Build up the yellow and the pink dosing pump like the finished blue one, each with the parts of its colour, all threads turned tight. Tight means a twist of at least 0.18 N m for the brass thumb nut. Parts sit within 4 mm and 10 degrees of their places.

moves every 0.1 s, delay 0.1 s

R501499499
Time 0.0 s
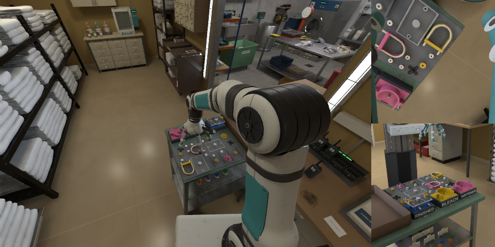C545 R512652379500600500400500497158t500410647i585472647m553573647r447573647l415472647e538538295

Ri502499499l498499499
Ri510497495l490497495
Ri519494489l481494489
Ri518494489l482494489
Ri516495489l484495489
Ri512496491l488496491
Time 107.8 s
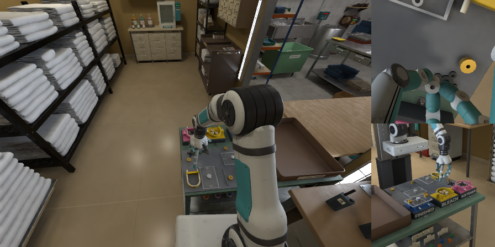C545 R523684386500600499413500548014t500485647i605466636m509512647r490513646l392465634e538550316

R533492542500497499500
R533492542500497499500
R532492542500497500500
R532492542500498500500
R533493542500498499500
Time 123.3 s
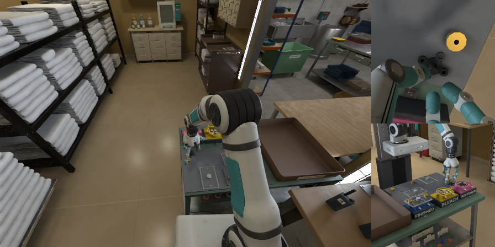C545 R510690389500600500417500556022t500480647i613463629m511515647r489515646l387463629e531555320

R501520498t500502500m498498499r501499500
R501520499t500505500m496495499r503496500
R501514499t500505500m497496500
R501507499t500505500m497496500r503496500
Rt500505500m497496500r503496500
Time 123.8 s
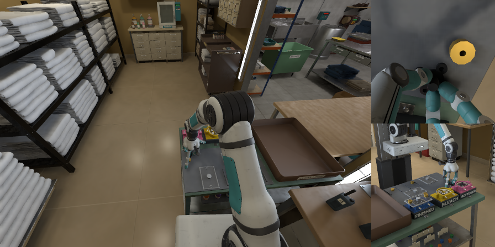C545 R510698389500600500417500555012t500485647i613463629m508511647r492512647l387463629e530559324

Rt500501500m497496500r503496500
Rt500503498i499500501m499498498r501498498l501500501
Rt500505497i496501503m498497497r502497497l505502504
Ri495502505l506502505
Rt500505497i494502505l506502505
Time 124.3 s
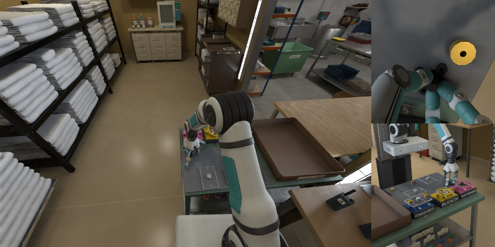C545 R510698389500600500417500555010t500486647i610464631m508510647r492511646l391465633e530559324

Ri494502505l506502505
R501497499i494502505l506502505
R501490499t500504498i494502504l506502504
R502483500i494502504
R507477505500501500500
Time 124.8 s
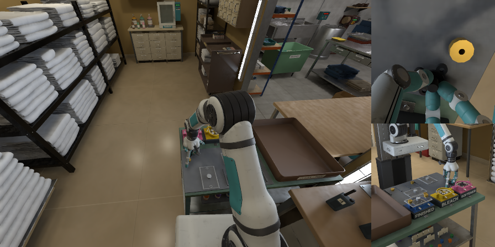C545 R510695389500600500417500555010t500487646i601467638m508510646r492511646l400467639e530557322

R515475511500503500500i497501502l503501502
R524476520500506500500
R531479527500509500500
R535481531500511500500
R536481532500512500500
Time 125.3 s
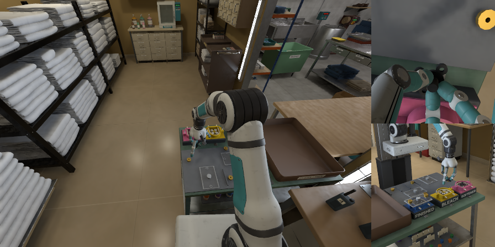C545 R524682401500600500425500566010t500487646i598468640m508510646r492511646l403468641e538556323

R536481531500513500500
R535481531500513499500
R535482531500512499500
R535483530500511500500
R533490527500509500500
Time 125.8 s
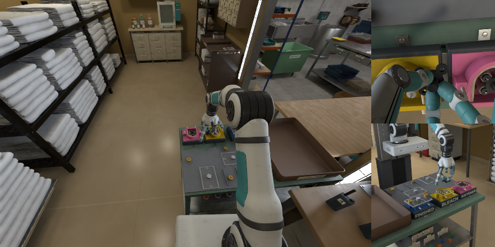C545 R543673419500600499442501582010t500487646i598468640m508510646r492511646l403468641e546562330

R528499523500506500500
R519511516
R511520509501501500500
R506521504
R503516502
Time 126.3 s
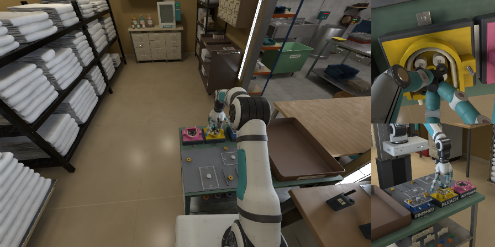C545 R552679427500600499447501585010t500487646i598468640m508510646r492511646l403468641e550572337

R502509500
hold
hold
hold
R500501500
R500503500
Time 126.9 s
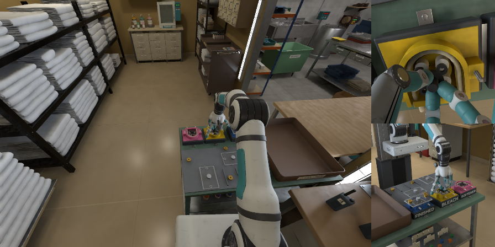C545 R552682428500600499447501585010t500487646i598468640m507510646r492511646l403468641e550573338

R500503499
R500502498r503498498
R501501498
R501500499
hold
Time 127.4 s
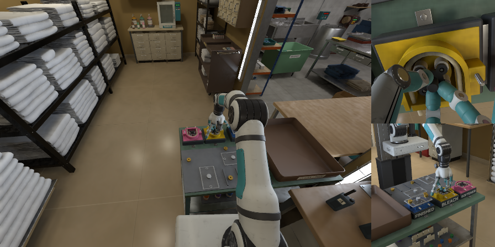C545 R552684428500600499447501585010t500487646i598468640m508510647r492511646l403468641e550574338

hold
R501500499
R501502499
hold
hold
hold
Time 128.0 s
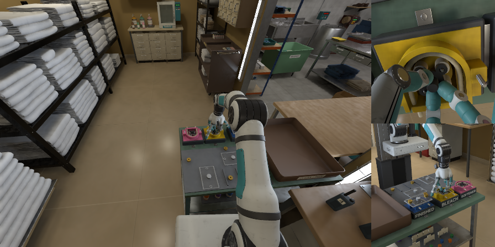C545 R552685428500600499447501585010t500486647i598468640m508510646r492511646l403468641e550574338

Rt500502499m499499499r501499499
Rt500499500m500499500r500499500
Rm500501500r500501500
Rt500499500m501501500r500501500
Rt500499500r499501500
Rt500499500m501502500r499502500
Rt500497500m502503500r498503500
Rt500497500
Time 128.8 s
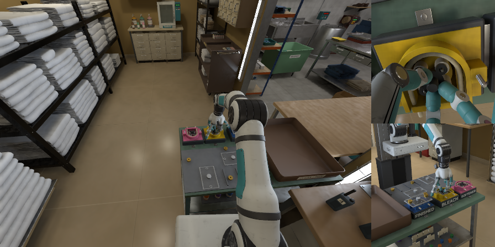C545 R552685428500600499447501585015t500484646i598468640m509512646r491513646l403468641e550574338

Rt500497500
hold
R500495499t500501500
R500487499t500501500
R500482499i505498496l494498496
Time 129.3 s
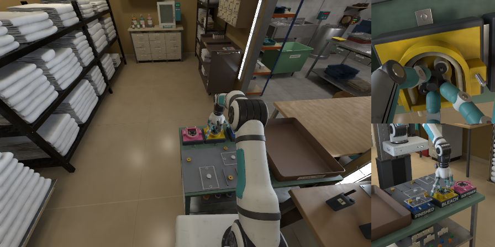C545 R552682428500600499447501585019t500482646i598468640m510514646r490515646l403468641e550573337

R501482499i510497493l490497493
R501487499i511496492l488496491
Ri509497493l491497493
Ri506498495l494498495
hold
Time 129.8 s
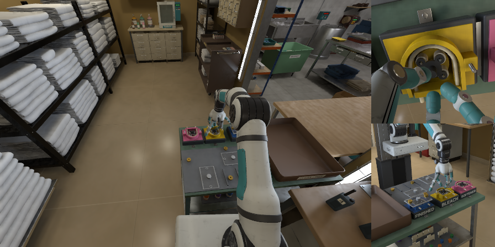C545 R552677428500600499447501585019t500483646i611464630m510514646r490515646l389464631e550571336

Rl498499498
Rt500496502i499500501m502504502r498503502l500500499
Rt500479506i493503506m513517506r487517506l506502505
Rt500455506i483506512m528538506r472537506l516505511
Rt500442500i477508514m536550500r464549500l522507514
Rt500451494i480506511m531542494r469542494l520507511
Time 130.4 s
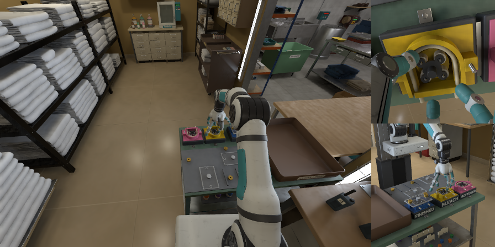C545 R552677428500600499447501585081t500450654i601467638m528539654r472539654l398467638e550571336

Rt500471493m518525493l512504507
Rt500487496
Ri498501501
hold
hold
